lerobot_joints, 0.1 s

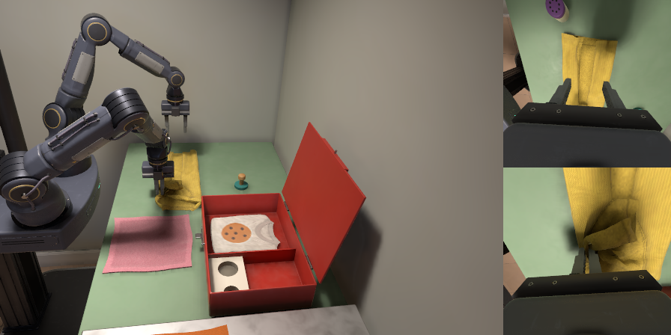R joints -16 60 26 100 -55 51 -12, 394 50 23, 0 -1 -100, 100 0 0, 6. L joints -25 28 -43 98 -1 56 77, 456 303 162, 0 0 -100, 100 0 0, 60. Torso joints 486. Base. Camera 493 -1103 815, 18 84 -51, 98 -16 7
{"right_j1.pos": -15.7, "right_j2.pos": 59.6, "right_j3.pos": 26.0, "right_j4.pos": 100.2, "right_j5.pos": -54.5, "right_j6.pos": 51.1, "right_j7.pos": -12.2, "right_grip.pos": 6, "left_j1.pos": -25.0, "left_j2.pos": 27.5, "left_j3.pos": -43.4, "left_j4.pos": 98.2, "left_j5.pos": -1.0, "left_j6.pos": 55.9, "left_j7.pos": 76.6, "left_grip.pos": 55, "t1.pos": 485.6, "forward.pos": 0.0, "left.pos": 0.0, "turn_left.pos": 0.0}

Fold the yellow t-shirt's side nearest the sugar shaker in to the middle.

{"right_j1.pos": -15.7, "right_j2.pos": 59.3, "right_j3.pos": 25.8, "right_j4.pos": 100.6, "right_j5.pos": -54.9, "right_j6.pos": 50.6, "right_j7.pos": -12.0, "right_grip.pos": 1, "left_j1.pos": -25.1, "left_j2.pos": 27.5, "left_j3.pos": -43.4, "left_j4.pos": 98.2, "left_j5.pos": -1.0, "left_j6.pos": 55.9, "left_j7.pos": 76.6, "left_grip.pos": 55, "t1.pos": 485.6, "forward.pos": 0.0, "left.pos": 0.0, "turn_left.pos": 0.0}
